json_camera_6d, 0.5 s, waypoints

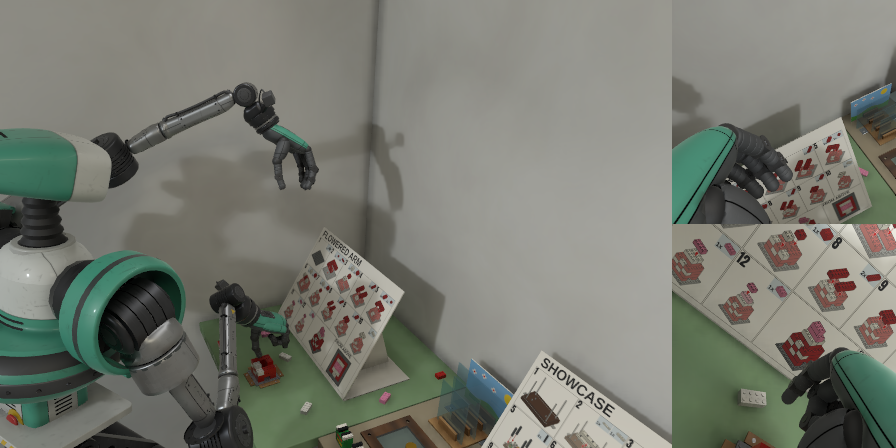R -162 317 1362, 1 90 43, 87 -23 45, 36, tips 15 11 124, 15 82 125, 7 43 74, -10 40 66, -21 39 59. L -92 -91 1203, 2 100 4, -91 3 -42, 45, tips 15 -17 124, 21 -77 125, 4 -77 125, -13 -77 122, -28 -80 109. Base. Camera 878, 3 -92 -38
{"right": {"position": [-0.162, 0.317, 1.362], "rotation": [-0.499, -0.367, 0.785, 0.866, -0.225, 0.446], "gripper": 0.036, "thumb": [0.015, 0.011, 0.124], "index": [0.015, 0.082, 0.125], "middle": [0.007, 0.043, 0.074], "ring": [-0.010, 0.040, 0.066], "little": [-0.021, 0.039, 0.059]}, "left": {"position": [-0.092, -0.091, 1.203], "rotation": [0.423, 0.026, -0.906, -0.906, 0.030, -0.422], "gripper": 0.045, "thumb": [0.015, -0.017, 0.124], "index": [0.021, -0.077, 0.125], "middle": [0.004, -0.077, 0.125], "ring": [-0.013, -0.077, 0.122], "little": [-0.028, -0.080, 0.109]}, "base": [0.000, 0.000, 0.000]}

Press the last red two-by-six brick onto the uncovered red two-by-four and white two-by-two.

{"right": {"position": [-0.160, 0.300, 1.353], "rotation": [-0.500, -0.366, 0.785, 0.866, -0.242, 0.438], "gripper": 0.036, "thumb": [0.015, 0.011, 0.125], "index": [0.015, 0.082, 0.125], "middle": [0.007, 0.043, 0.073], "ring": [-0.010, 0.040, 0.065], "little": [-0.021, 0.039, 0.059]}, "left": {"position": [-0.091, -0.091, 1.203], "rotation": [0.423, 0.026, -0.906, -0.906, 0.029, -0.422], "gripper": 0.045, "thumb": [0.015, -0.017, 0.124], "index": [0.021, -0.078, 0.125], "middle": [0.004, -0.077, 0.125], "ring": [-0.013, -0.077, 0.122], "little": [-0.028, -0.079, 0.109]}, "base": [0.000, 0.000, 0.000]}
